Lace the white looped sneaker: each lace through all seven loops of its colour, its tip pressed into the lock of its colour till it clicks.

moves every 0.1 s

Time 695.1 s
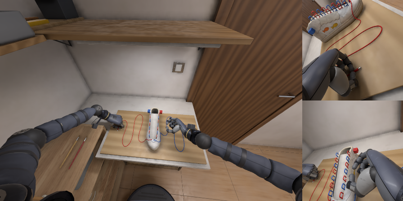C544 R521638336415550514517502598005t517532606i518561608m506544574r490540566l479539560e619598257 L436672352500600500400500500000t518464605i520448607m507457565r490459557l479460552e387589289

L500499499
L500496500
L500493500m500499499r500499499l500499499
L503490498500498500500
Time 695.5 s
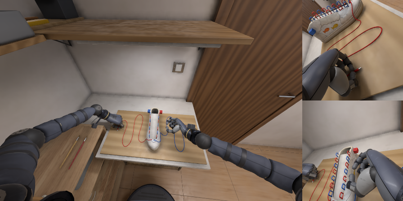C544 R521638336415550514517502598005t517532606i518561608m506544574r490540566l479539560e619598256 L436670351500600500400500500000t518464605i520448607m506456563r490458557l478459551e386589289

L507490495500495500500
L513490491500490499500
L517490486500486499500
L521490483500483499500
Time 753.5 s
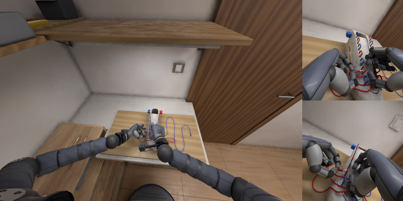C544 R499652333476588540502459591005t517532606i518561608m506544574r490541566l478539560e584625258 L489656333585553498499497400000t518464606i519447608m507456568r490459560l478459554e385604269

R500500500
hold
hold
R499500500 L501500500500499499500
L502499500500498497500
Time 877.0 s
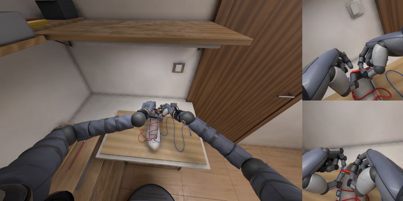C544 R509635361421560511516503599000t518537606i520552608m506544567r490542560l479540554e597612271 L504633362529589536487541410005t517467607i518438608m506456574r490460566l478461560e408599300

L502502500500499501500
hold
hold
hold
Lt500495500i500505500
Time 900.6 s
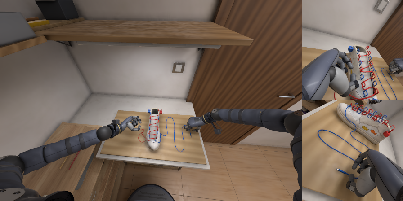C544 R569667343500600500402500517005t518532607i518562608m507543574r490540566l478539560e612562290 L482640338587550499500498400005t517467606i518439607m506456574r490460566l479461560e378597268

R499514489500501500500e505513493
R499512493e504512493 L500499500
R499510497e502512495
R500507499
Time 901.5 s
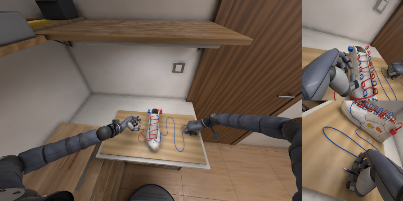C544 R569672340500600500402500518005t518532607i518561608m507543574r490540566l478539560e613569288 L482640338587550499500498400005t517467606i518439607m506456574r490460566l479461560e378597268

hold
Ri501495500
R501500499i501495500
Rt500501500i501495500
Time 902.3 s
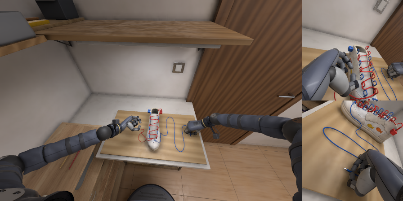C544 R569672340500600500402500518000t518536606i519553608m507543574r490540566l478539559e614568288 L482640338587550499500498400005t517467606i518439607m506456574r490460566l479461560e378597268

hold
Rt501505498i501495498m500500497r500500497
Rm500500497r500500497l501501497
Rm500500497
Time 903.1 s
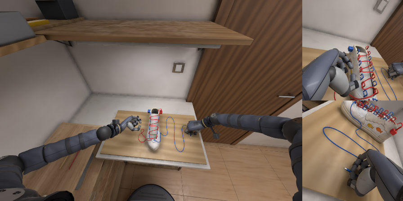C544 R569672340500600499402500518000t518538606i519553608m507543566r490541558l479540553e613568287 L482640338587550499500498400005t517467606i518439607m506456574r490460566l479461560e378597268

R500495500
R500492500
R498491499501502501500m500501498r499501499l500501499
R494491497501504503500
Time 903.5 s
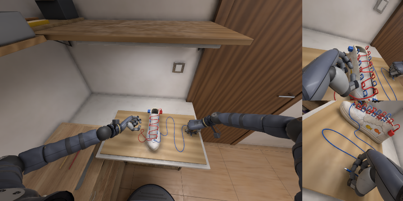C544 R569669340499600500402499519000t518538606i519553608m507544564r490541557l479540552e615566286 L482640338587550499500498400005t517467606i518439607m506456574r490460566l479461560e378597268

R489492494501507505500
R486492492502511508500
R483492490502513510500
R481492489503514511500
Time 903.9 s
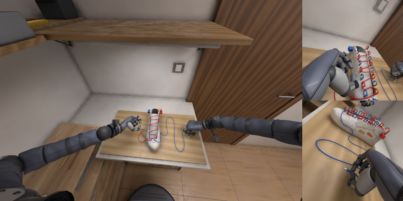C544 R563666337489599503406489533000t518538606i519553608m507544563r490542556l478541551e620567281 L482640338587550499500498400005t517467606i518439607m506456574r490460566l479461560e378597268

R480492489503515511500
R481492489503515511500
R480492489503515511500 L501502498
R480492489503515511500 L501504496
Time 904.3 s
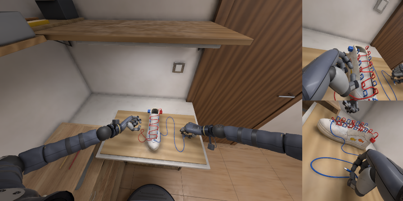C544 R553662333475596511419473552000t518538606i519553608m507544563r490542556l478541551e625572270 L482640338587550499500498400005t517467606i518439607m506456574r490460566l479461560e378597268

R480492489503515510500 L502507493
R480493489503515509500 L503510490
R478493488502516505500 L504511488
R477494487502517502500 L503512487
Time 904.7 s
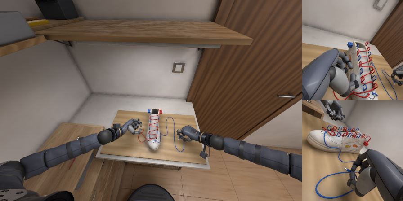C544 R544659328468592521436462567000t518538606i519553608m507544563r490542556l478541551e627583257 L483644334587550499500498400005t517467606i518439607m506456574r490460566l479461560e379601265

R474494487502517499500 L503512487
R473495486501518497500 L503513488
R473493486501518496500 L503512490
R473494486501518495500 L504512492
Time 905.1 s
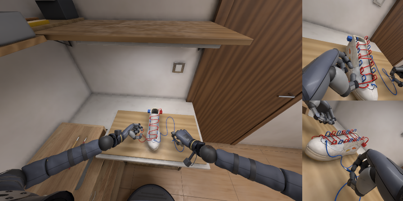C544 R534657323477593530454463581000t518538606i519553608m507544563r490542556l478541551e622596251 L485649329587550499500498400005t517467606i518439607m506456574r490460566l479461560e381605259

R473495487501518495500e475533503 L504511495
R473495488501518495500 L503510497
R474496491501518495500 L502508499
R474497494502518496500 L502506500
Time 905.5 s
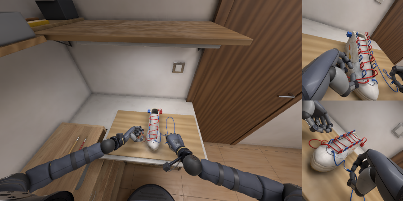C544 R523654318492593535475464590000t518538606i519553608m507544563r490542556l478541551e610611251 L486653328587550499500498400005t517467606i518439607m506456574r490460566l479461560e383608257

R475498498503518496500
R476499502503518497500t501504499i501494496m500501500r500501499l500501499
R476500504504518497500e449527505
R477500505504518497500e449522506
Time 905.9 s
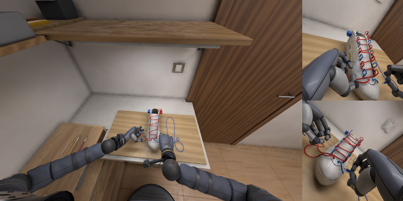C544 R513654318506592540498460592000t518538606i519553608m507545563r490543556l478542551e589625252 L487654328587550499500498400005t517467606i518439607m506456574r490460566l479461560e384609258

R480499507504516498500
R484499508503514499500
R488499509503511500500
R491500509503508500500
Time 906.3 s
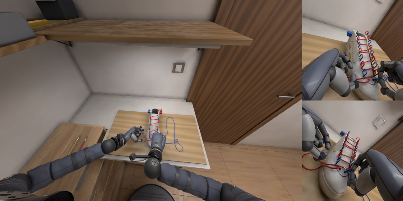C544 R507653321516589542516456588000t518537606i519553608m507545563r490543555l478542550e572630254 L487654328587550499500498400005t517467606i518439607m506456574r490460566l479461560e384609258

R494500509502506500500
R495499508
R496499505
R497499502
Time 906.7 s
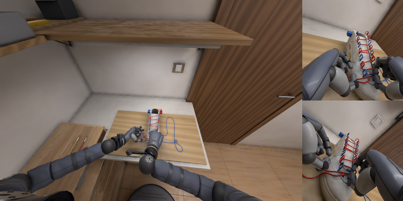C544 R504653324518589543521454586000t518537606i519553608m507545563r490543555l478542550e567631255 L487654328587550499500498400005t517467606i518439607m506456574r490460566l479461560e384609257

hold
hold
R500500500500501500500
hold
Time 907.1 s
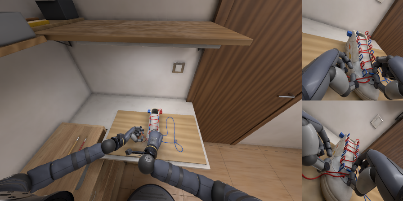C544 R504653325518589543521454586000t518537606i519553608m507545563r490543555l478542550e566631256 L487654328587550499500498400005t517467606i518439607m506456574r490460566l479461560e384609257

R500500500
hold
hold
R499500500500499500500
R498500501499498499500
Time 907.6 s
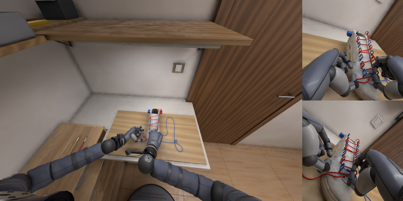C544 R503653325518589542521454587000t518537606i519553608m507545563r490543555l478542550e566631256 L487654328587550499500498400005t517467606i518439607m506456574r490460566l479461560e384609257

R495500502
R493500502500499499500
R493501502500499499500
R493501503500498500500
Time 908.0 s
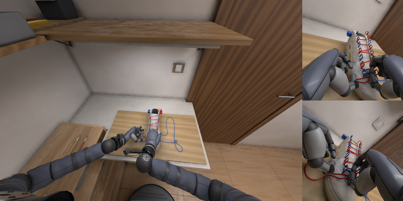C544 R501653326519589542518455587000t518537606i519553608m507545563r490543555l478542550e564631257 L487654328587550499500498400005t517467606i518439607m506456574r490460566l479461560e384609257

R495501503500494500500 L502500499
R497501502500491500500t500505497i501494497 L505500499
R499501502500489500500e518496506 L509501499
R499500502500488501500 L511501499
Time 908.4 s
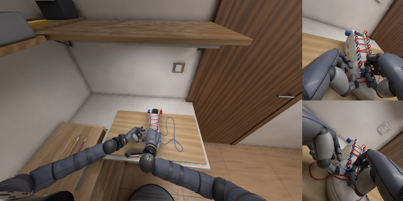C544 R499653327513589544506454589000t518537606i520553608m507545563r490543555l478542550e568630259 L489654328587550499500498400005t517467606i518439607m506456574r490460566l479461560e385610258

R499501502500488500500 L512501499
R499501502500489500500 L512501499
R499501502500493500500 L510501499
R500500501500496500500 L506501499
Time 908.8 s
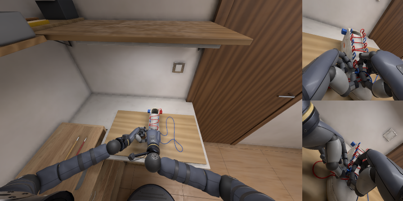C544 R498653327507589546495455589000t518537606i520552608m507545563r490543555l478542550e574628260 L494655327587550499500498400005t517467606i518439607m506456574r490460566l479461560e388613258

L503500500
Li499500501
hold
L501500500
R500501501
Lt500496500i500504501
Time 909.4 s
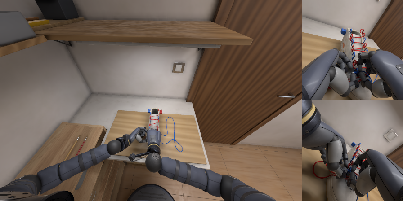C544 R499653327507589546494455589000t518537606i520552608m507545563r490543555l478542550e575628260 L494655327587550499500498400005t517467606i518439608m506456574r490460566l479461560e389613258

Lt500495500
L501500500500501500500i500505500
Lt501500500i501506500
Lt501503500
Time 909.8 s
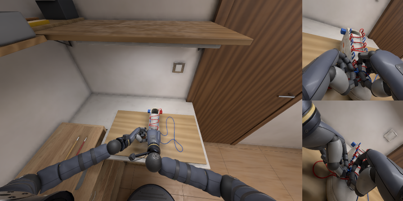C544 R499653327507589546494455589000t518537606i520552608m507545563r490543555l478542550e575628260 L494655327587550498499498400000t517464607i518444608m506456574r490460566l479461560e389613258

Li501505500
Li501505499
Li501505499
Lt500499499i500501499
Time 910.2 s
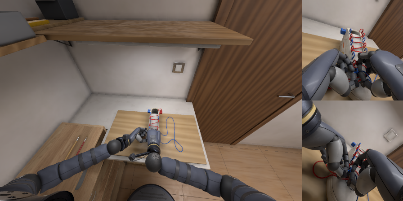C544 R499653327507589546494455589000t518537606i520552608m507545563r490543555l478542550e575628260 L494655327587550498499498400000t518467606i520449608m506456574r490460566l479461560e389613258

Lt500496499i500503498m500500499r500500499l500500498
Lm500500497r500500497l501500497
Lt500496499
Lm500500497r500500497l501500497
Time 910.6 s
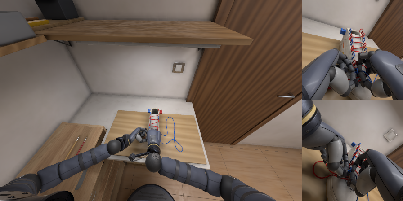C544 R499653327507589546494455589000t518537606i520552608m507545563r490543555l478542550e575628260 L494655327587550498499498400000t518465606i519449608m506456571r490460564l479461557e389613258

hold
Lt500498499i500500499l500500499
Lt500501500i499494500m500500502r500500502l500500502
Lt500502500i499490500m500501504r499499503
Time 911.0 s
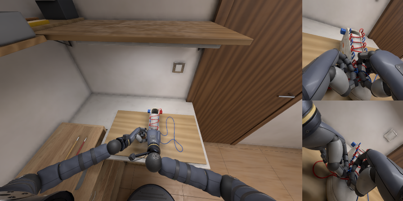C544 R499653327507589546494455589000t518537606i520552608m507545563r490543555l478542550e575628260 L494655327587550498499498400000t518465606i519447607m506456571r490460563l479461557e389613258

Lt500503500i499490500
Li499492500m500500502r500500502l500500502
Li499494501
Li499495501
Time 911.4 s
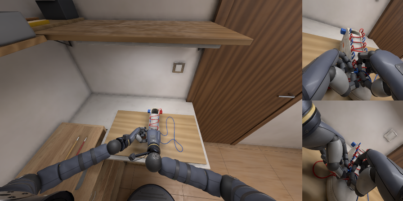C544 R499653327507589546494455589000t518537606i520552608m507545563r490543555l478542550e575628260 L494655327587550498499498400005t518467606i518438607m506456574r490460565l479461559e389613258

hold
hold
L501501500
L501502500i500499501
L501503500i500500502
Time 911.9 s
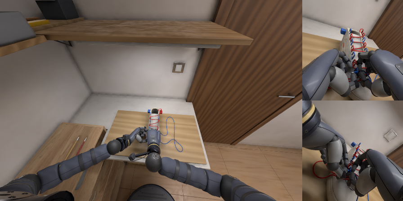C544 R499653327507589546494455589000t518537606i520552608m507545563r490543555l478542550e575628260 L494655327587550498499498400006t518468606i518436607m506456574r490460566l479461559e389613258

L501502500500500500500
hold
Li500500501
hold
Li500501501
R500500501 Li499501501
R499499501 L503499499
hold
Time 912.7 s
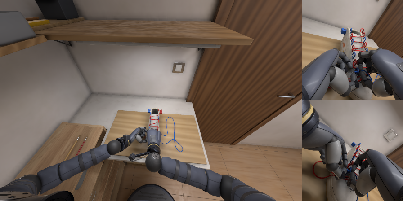C544 R499653327507589546494455589000t518537606i520552608m507545563r490543555l478542550e575628260 L494655327587550498499498400006t518468606i518438608m506456574r490460566l479461559e389613258

R499498500 Li500501500
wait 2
Li500502500
L503499499
Lt500496500i501505500
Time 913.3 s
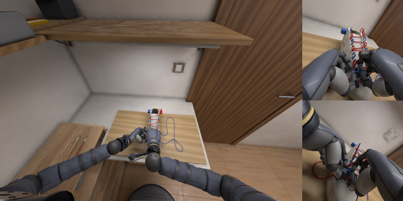C544 R499653327507589546494455589000t518537606i520552608m507545563r490543555l478542550e575628260 L494655327587550498499498400005t518468606i518438608m506456574r490460566l479461559e389613257

Li501506500
L503500499
Lt500498500i501505500
Lt500503500i501505500
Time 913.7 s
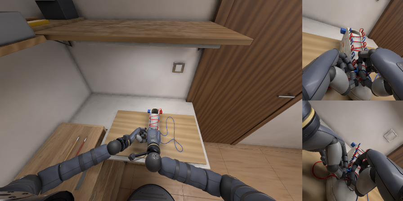C544 R498653327507589546494455589000t518537606i520552608m507545563r490543555l478542550e575628260 L494655327587550498499498400000t518464606i519445608m506456574r490460566l479461559e389614258

Li500505500
Li500505499
Li500502499
Lt500497499i500502499
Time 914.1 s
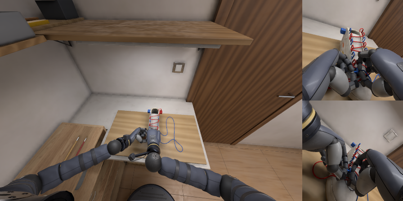C544 R498653327507589546494455589000t518537606i520552608m507545563r490543555l478542550e575628260 L494655327587550498499498400000t518467606i519449607m506457574r490460566l479461559e389614258

Lt500496499m500500497r500500497l500499498
Ll501500497
Lt500497499i500503499m500500497
Lm500500497r500500497l500500498
Lt500496499i501504498m500500497l500499498
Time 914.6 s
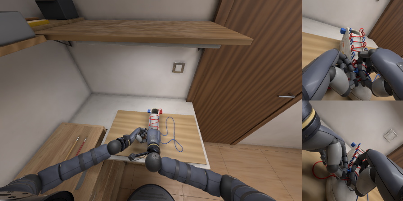C544 R498653327507589546494455589000t518537606i520552608m507545563r490543555l478542550e575628260 L494655327587550498499498400000t518465606i519449608m506456570r490460562l479461556e389614258

Rt500504498i500498497m500499502r500499502l500499501 Lt500494498i501506497m500500497r500500497l500500498
Rt500499499i499504499m500498507r500499504l501499503 Lm500500497r500500497l501499498
Rt500496500i499509500m500499507r500498508l501498508 Lt501494497m500500497l500499498
Rt500495501i499509500r500499505l501498505 Lt501494497i502507496m500500497r500499498l500499498
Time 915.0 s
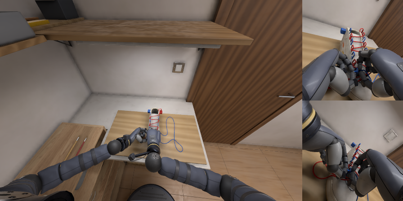C544 R498653327507589546494455589000t517536605i519556607m507543568r490541559l478540554e575628260 L494655327587550498499498400000t517464606i519449608m506456566r491460559l479460554e389614258

Rt500495501i499508500m500500502l500499503 Lm500500497r499499498l500499498
Rt500496501i499503500m499500505r500500502l500500502 Lm500499498
Ri499500500
Rm500500502r500500502 Lm500499499r500499499l500499499
